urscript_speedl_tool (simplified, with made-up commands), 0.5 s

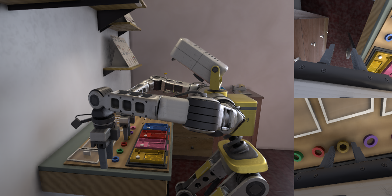R -118 450 972, 0 100 0, 15 0 99, 46. L -137 341 554, 1 100 0, 15 0 99, 46. Base. Camera 479, 0 24 97, 100 2 0

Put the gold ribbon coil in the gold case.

right: speedl(in_tool([-0.001, 0.000, 0.007, 0.00, 0.00, 0.00]), a=5)
right: rq_move(182)
left: speedl(in_tool([0.000, 0.000, 0.000, 0.00, 0.00, 0.00]), a=5)
left: rq_move(149)
set_base([0.000, 0.000, 0.000])
